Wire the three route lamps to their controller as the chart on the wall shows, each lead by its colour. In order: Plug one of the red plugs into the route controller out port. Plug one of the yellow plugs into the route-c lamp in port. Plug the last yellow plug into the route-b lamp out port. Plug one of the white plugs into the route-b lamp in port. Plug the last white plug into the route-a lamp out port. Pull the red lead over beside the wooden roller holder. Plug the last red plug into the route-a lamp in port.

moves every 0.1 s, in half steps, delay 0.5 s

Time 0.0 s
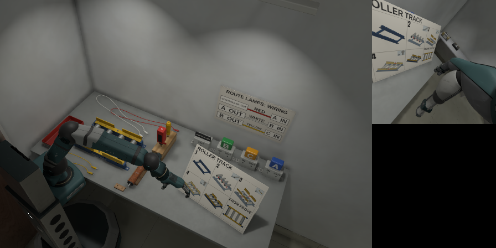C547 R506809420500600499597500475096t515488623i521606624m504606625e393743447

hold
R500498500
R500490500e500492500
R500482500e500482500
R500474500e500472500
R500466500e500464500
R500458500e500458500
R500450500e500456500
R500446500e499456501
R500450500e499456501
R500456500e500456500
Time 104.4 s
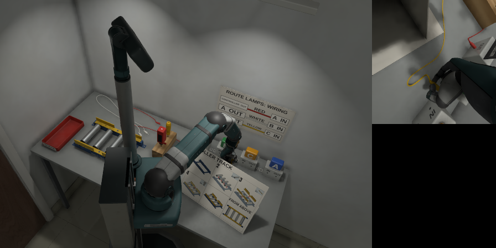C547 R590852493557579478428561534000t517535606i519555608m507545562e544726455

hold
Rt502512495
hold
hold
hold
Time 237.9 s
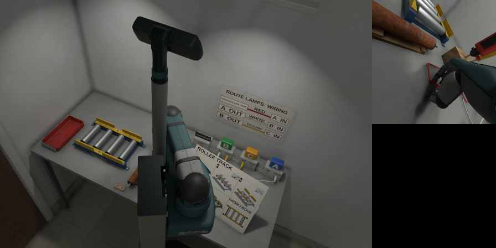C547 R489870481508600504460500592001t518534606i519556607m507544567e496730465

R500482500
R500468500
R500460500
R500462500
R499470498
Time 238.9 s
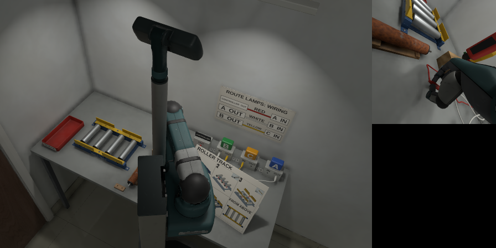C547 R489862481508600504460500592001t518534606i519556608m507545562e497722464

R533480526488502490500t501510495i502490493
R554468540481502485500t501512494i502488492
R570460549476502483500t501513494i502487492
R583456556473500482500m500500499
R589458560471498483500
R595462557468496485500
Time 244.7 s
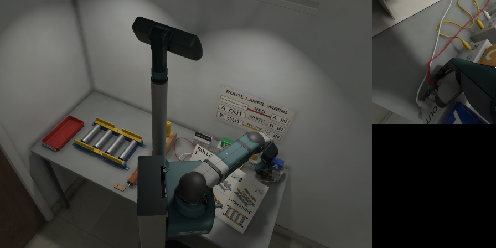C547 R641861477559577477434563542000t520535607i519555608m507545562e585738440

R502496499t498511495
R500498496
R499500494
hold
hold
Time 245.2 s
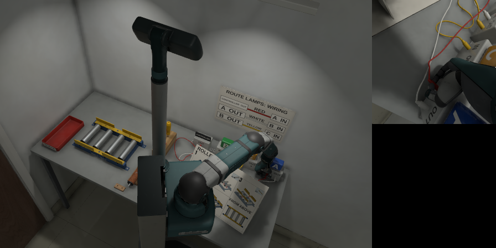C547 R641861478559577477434563542000t521535607i519555608m507545562e585738440

hold
R498500496498498501500
R497500495496492505500
R497500495494488505500
R495502496494488505500
R495502496494490505500
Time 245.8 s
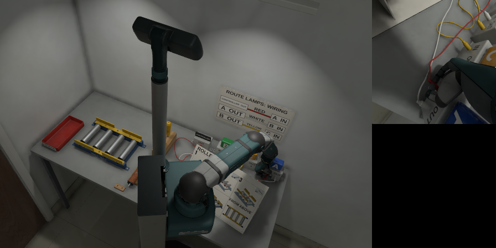C547 R641861477559577477435563542000t520535607i519555608m507545562e585737440

R498500496496494505500
R501500502498496501500t498512494
R504500507500498500500
R505500509
R504500507
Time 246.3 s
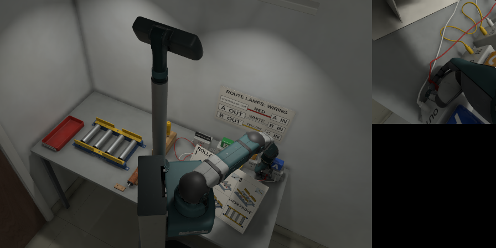C547 R640861476558578479429562534000t520535607i519555608m507545562e585738440

R504500507
R504500507
R505500509500498500500
R506498511
hold
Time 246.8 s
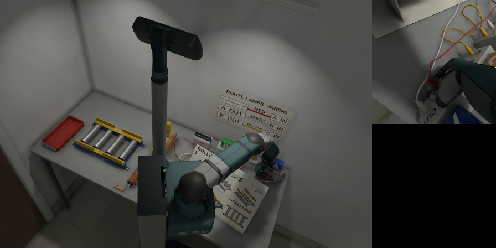C547 R640861477558579479427561531000t519535607i519555608m507545562e585740440

hold
hold
hold
R504498507t499515492i504483487
R506498511502498499500t499516491
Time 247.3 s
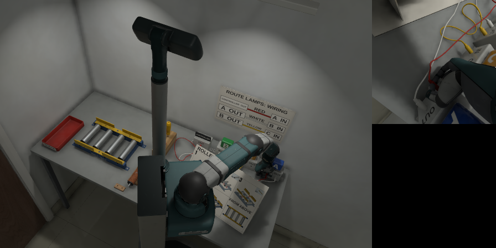C547 R641861478558579479427561531000t519535607i519555608m507545562e585742440

R506496512503494496500i504483486
R506494511503490496500
R506492511503488496500
R506492512504488495500
R507492514504490495500
R507494514503494496500
hold
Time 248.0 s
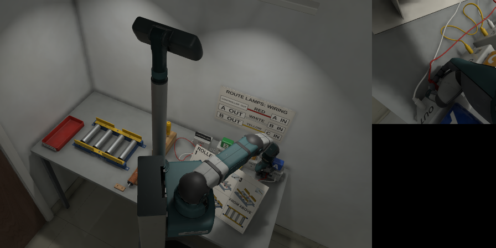C547 R641861478559579482427562529000t520535606i519555608m507545562e585742440

R505494511
R505494511
R506494512
R507494514
hold
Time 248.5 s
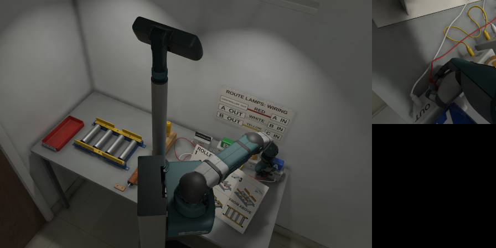C547 R642861480562577488426563525000t520535606i519555608m507545562e585740440

Rt500517490i503484489
hold
hold
R505494504
R501494497
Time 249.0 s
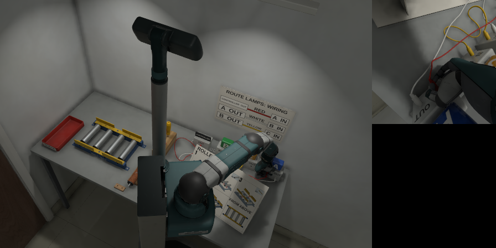C547 R642861480562577488426563525000t520535606i519555608m507545562e584740440

R498494492
R495496491
R495496491
hold
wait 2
R499498498
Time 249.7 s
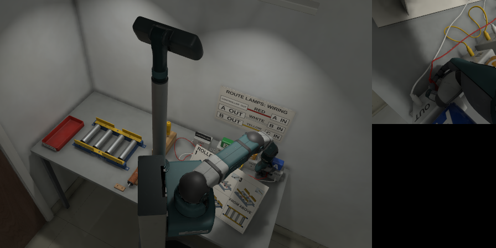C547 R642860480563577488427564525000t520536606i519556608m507545562e585738440

hold
hold
hold
R500500500
hold
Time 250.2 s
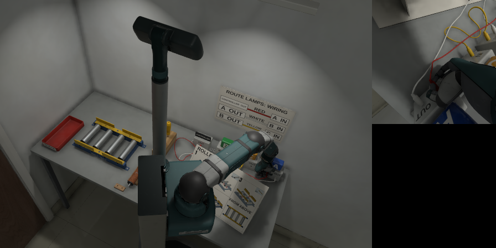C547 R642860479563577488427564525000t518536606i519556609m507545562e585738440

R499498498
hold
R500500500
hold
hold
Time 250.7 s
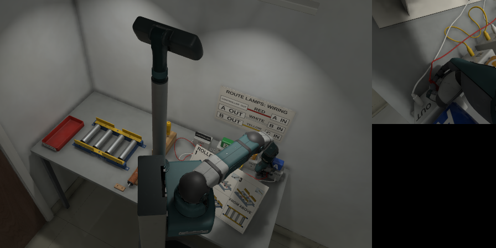C547 R642860479563577488427563525000t518536606i519556609m507545562e585739440

hold
Rt502513492i503486490
Rt501505498i501494497
Rt500499500i500501500
Rt500497501i500503500
Rt500495500i500505499
Rt499492500i499509499m500499505
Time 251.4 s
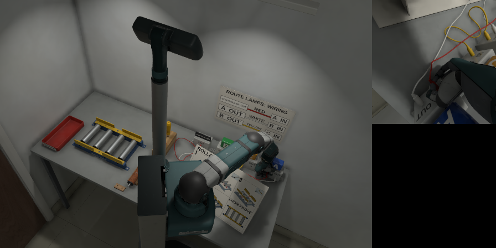C547 R642860479563577488427563525000t518536606i519556609m507545562e585739440

Rt499495500m500498507
Rt499499500i499503500m499499509
hold
Rm500501504
hold
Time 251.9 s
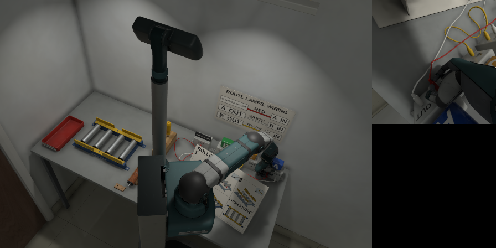C547 R642860479563577488427563525005t519533607i519559609m507545562e585739440

Rm500500502
Rm500500501
R499498498
R488486495
R477468490
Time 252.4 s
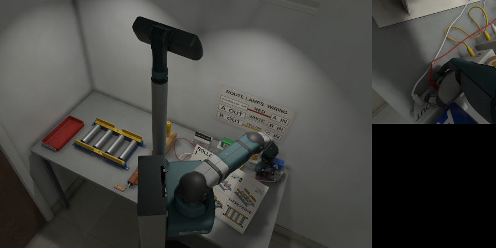C547 R642860479563577488427563525011t517529607i517566608m506543572e585739440

R473446487
R477430485500498500500
R480414488
R482406491
R486400494
R486400494
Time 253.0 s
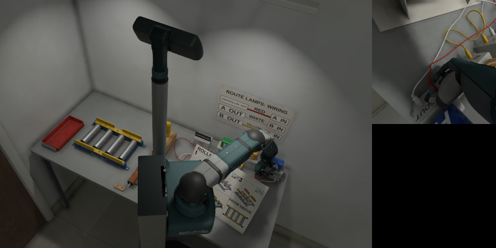C547 R640857478563577488427564525011t517529607i517565608m506543574e584733440

R486400494498498501500
R487404496
R489410497
R491422496
R492440497
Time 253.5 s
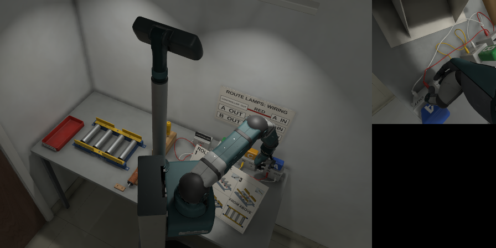C547 R634835475563577489427564524011t517529607i517565608m506543574e580710438

R495458498
R497476499
hold
hold
hold
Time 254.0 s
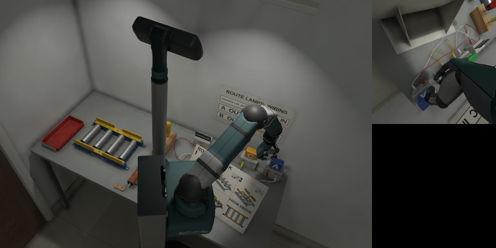C547 R631811474563577490426564523011t517529607i517565608m506543574e573691432

hold
hold
hold
hold
hold
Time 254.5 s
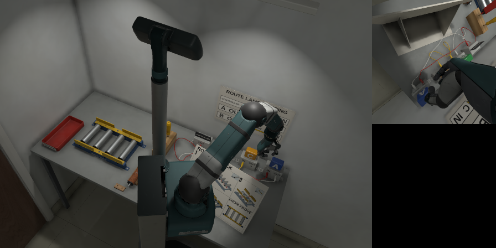C547 R630805474563577490426563523011t517529607i517565608m506543574e571687431

hold
hold
hold
hold
hold
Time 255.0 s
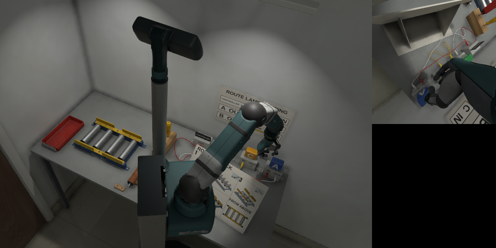C547 R630805474563577489426563523011t517529607i517565608m506543574e571687431

done
